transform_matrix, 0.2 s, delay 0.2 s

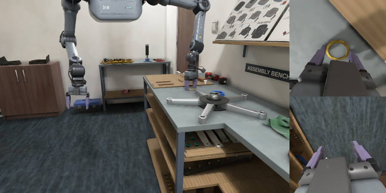R 172 -295 -11, 4 -11 -99, -21 -97 10, 94. L 148 473 12, 0 0 -100, -34 94 0, 75. Base. Camera 1268 -228 363, -91 29 -30, 31 95 -3
right matrix: 0.978 -0.206 0.037 0.172 -0.201 -0.973 -0.113 -0.295 0.059 0.103 -0.993 -0.011; gripper: 0.094
left matrix: -0.940 -0.340 0.000 0.148 -0.340 0.940 0.000 0.473 0.000 0.000 -1.000 0.012; gripper: 0.075
base: 0.000 0.000 0.000

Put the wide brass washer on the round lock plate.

right matrix: 0.978 -0.206 0.036 0.172 -0.201 -0.973 -0.113 -0.295 0.059 0.104 -0.993 -0.010
left matrix: -0.940 -0.340 0.000 0.187 -0.340 0.940 -0.001 0.464 0.001 -0.001 -1.000 0.079; gripper: 0.065
